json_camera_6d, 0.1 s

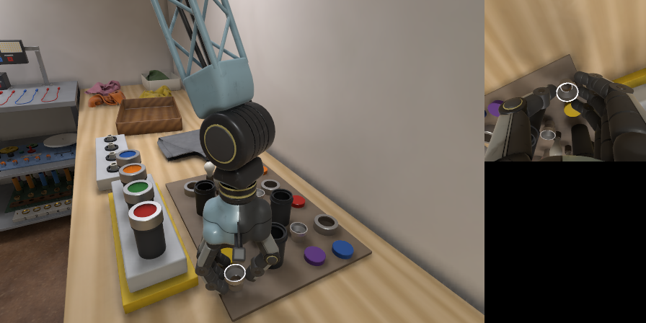R -10 208 514, -1 89 46, -100 -2 1, 36, tips 0 -27 174, 30 24 176, 0 32 178, -30 24 176. Camera 1279, 2 -89 -46
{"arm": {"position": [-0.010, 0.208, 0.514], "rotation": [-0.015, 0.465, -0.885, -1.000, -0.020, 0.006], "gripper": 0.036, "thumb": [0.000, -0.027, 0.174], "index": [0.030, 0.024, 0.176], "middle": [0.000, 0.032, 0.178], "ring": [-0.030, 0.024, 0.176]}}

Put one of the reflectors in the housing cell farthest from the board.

{"arm": {"position": [-0.014, 0.168, 0.502], "rotation": [-0.006, 0.465, -0.886, -1.000, -0.016, -0.001], "gripper": 0.021, "thumb": [0.000, -0.021, 0.173], "index": [0.030, 0.024, 0.176], "middle": [0.000, 0.021, 0.176], "ring": [-0.030, 0.024, 0.176]}}
